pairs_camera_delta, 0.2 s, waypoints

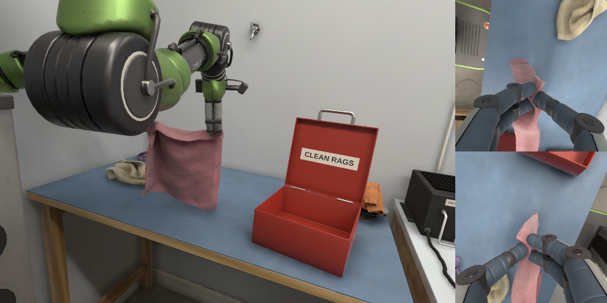R -33 -59 738, 1 90 43, -6 43 -90, 0, tips 0 -12 144, 12 3 146, -12 3 146. L -233 -85 782, 1 90 43, 25 -42 87, 0, tips 0 12 145, 12 -2 147, -12 -3 147. Base. Camera 397, 7 -97 -25

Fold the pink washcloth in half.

R: position x=+0 y=-2 z=-1 rotation rx=+0.1 ry=+0.7 rz=-0.1 thumb thumb_x=+0 thumb_y=+22 thumb_z=-12 index index_x=+0 index_y=-19 index_z=-10 middle middle_x=+0 middle_y=-18 middle_z=-10 | L: position x=+0 y=-2 z=+0 rotation rx=+0.1 ry=+0.2 rz=+0.0 thumb thumb_x=+0 thumb_y=-25 thumb_z=-14 index index_x=+0 index_y=+20 index_z=-11 middle middle_x=+0 middle_y=+20 middle_z=-11 | base forward=+0 left=+0 turn_left=+0.0
